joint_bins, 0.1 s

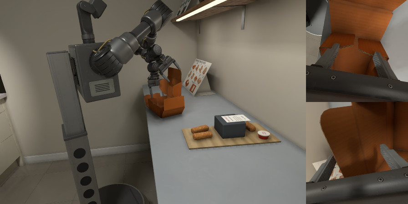R joints 124 -7 -118 106 -68 -9 117, 562 -9 250, 61 -7 -79, -78 9 -62, 100. L joints 97 24 -112 105 -59 5 71, 498 124 85, -2 -20 -98, 99 -15 1, 77. Torso joints 781. Base. Camera -137 -1092 490, 42 85 -31, 88 -46 -8

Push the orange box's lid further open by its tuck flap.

128 128 128 128 128 128 128 232 128 128 128 128 128 128 128 180 128 128 128 128
